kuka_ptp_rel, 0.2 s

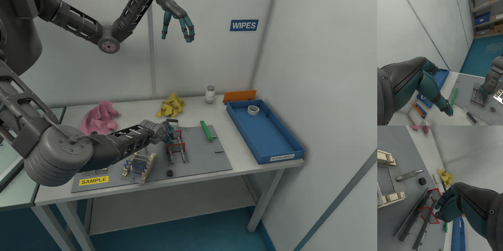R joints 47 42 -88 90 61 -13 -52, 521 -84 883, 56 7 -82, -4 100 6, 5, tips 15 37 124, 24 57 126, 7 56 125, -10 40 66. L joints 46 15 -18 104 49 -98 -1, 567 96 1271, 1 -15 -99, -74 66 -10, 96, tips 15 12 123, 21 -106 124, 4 -106 125, -13 -107 122. Torso joints 520. Base. Camera 406 -808 1568, 20 75 -63, 98 -21 5

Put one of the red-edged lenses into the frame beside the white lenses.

R: PTP_REL {A1 0.28, A2 -0.20, A3 -0.79, A4 -0.72, A5 0.88, A6 0.78, A7 -0.70}
R: GRIP(8.0)
R: SET_thumb({thumb_x 0.1, thumb_y -1.7, thumb_z 0.0})
R: SET_index({index_x 0.0, index_y 3.0, index_z 0.0})
R: SET_middle({middle_x 0.0, middle_y 3.1, middle_z 0.0})
